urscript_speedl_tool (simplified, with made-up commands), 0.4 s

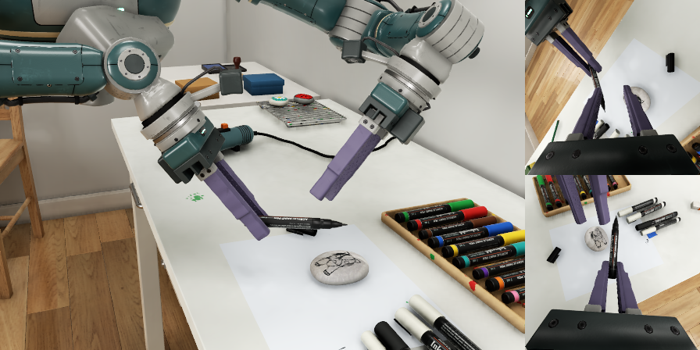R -2 295 573, 62 79 -5, -13 4 -99, 12. L 79 264 604, -58 80 -12, 36 39 85, 38. Camera 390, 0 38 93, 100 0 0

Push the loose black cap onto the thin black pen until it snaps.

right: speedl(in_tool([-0.011, -0.025, -0.015, 0.25, 0.09, -0.65]), a=5)
right: rq_move(255)
left: speedl(in_tool([0.060, 0.135, 0.022, -0.41, 0.12, -0.10]), a=5)
left: rq_move(133)
